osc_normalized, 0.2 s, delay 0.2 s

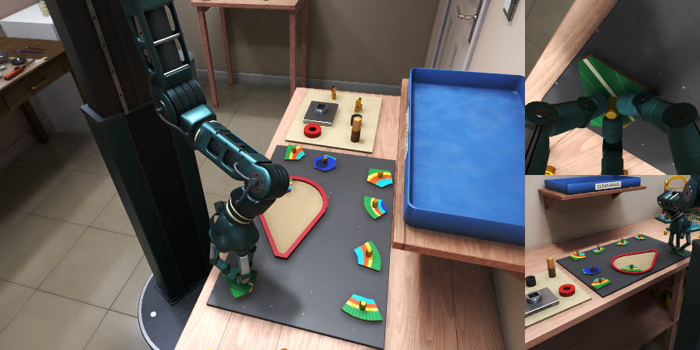R 362 -82 36, 14 -15 -98, 76 65 1, 9, tips 0 -13 152, 11 6 152, -10 6 152. Base. Camera 763 -339 723, -57 49 -66, 69 72 -6

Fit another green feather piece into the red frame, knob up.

[-0.004, 0.015, 0.113, -0.007, -0.033, 0.063, 1.00, 0.000, 0.000, 0.000, 0.000, 0.000, 0.000, 0.000, 0.000, 0.000, 0.000, 0.000, 0.000]
